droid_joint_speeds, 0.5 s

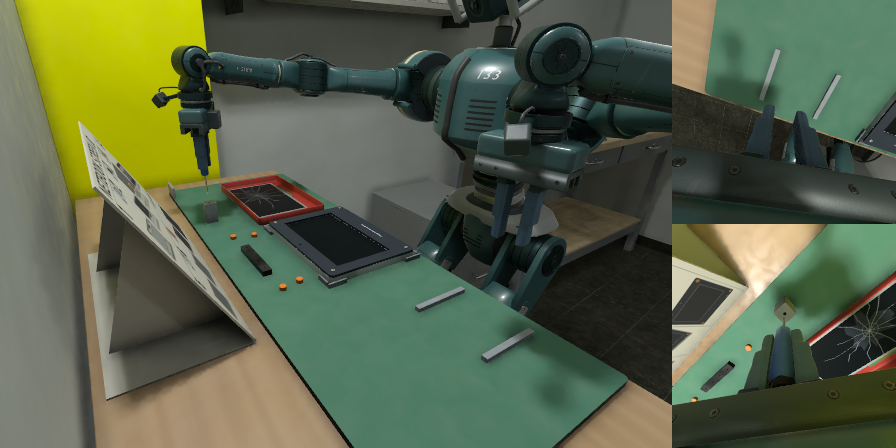R joints 94 17 -82 32 -95 98 -139, 643 -240 155, -1 0 -100, -44 -90 0, 17. L joints 121 77 -108 115 -79 98 -130, 374 360 182, 0 0 -100, 21 -98 0, 22. Torso joints 388. Base. Camera 793 647 392, -44 -80 -41, -88 48 2

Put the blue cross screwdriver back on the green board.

[-0.08, 0.04, -0.01, 0.07, 0.00, -0.07, 0.01, 1.00, 0.00, 0.00, 0.00, 0.00, 0.00, 0.00, 0.00, 0.80, 0.000, 0.000, 0.000, 0.000]
